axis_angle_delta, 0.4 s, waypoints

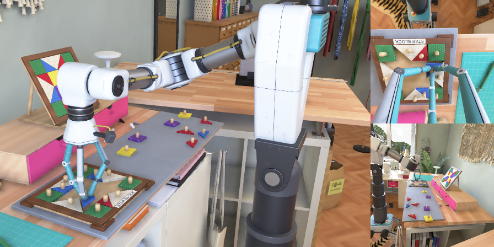R 456 121 52, 0 0 -100, 51 86 0, 7, tips 0 -11 198, 8 4 198, -8 5 198. Base. Camera -98 801 572, 37 -86 -36, -91 -41 4

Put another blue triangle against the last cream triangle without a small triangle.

position: -0.2 0.2 -1.3; rotation: 0.05 0.00 1.00 2.0; gripper: 0.5; thumb: 0.0 1.3 -0.4; index: -1.9 -1.2 -0.9; middle: 1.9 -1.1 -0.9
base: 0.0 0.0 0.0
